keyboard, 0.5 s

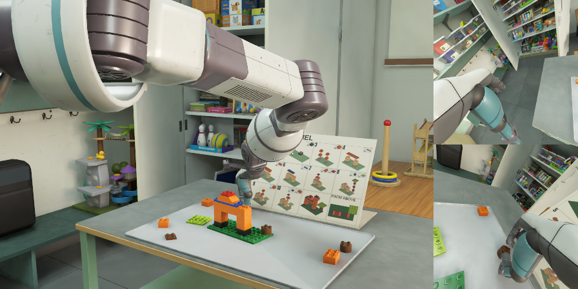R 90 493 1494, -1 100 4, -8 -4 100, 12, tips 24 35 133, 26 81 135, 9 54 93. L -436 57 1385, 0 100 0, 14 0 -99, 119, tips 22 14 152, 30 -130 154, 6 -130 154. Camera 522, 0 18 98, 100 1 0

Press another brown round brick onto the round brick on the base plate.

R> d1 f4
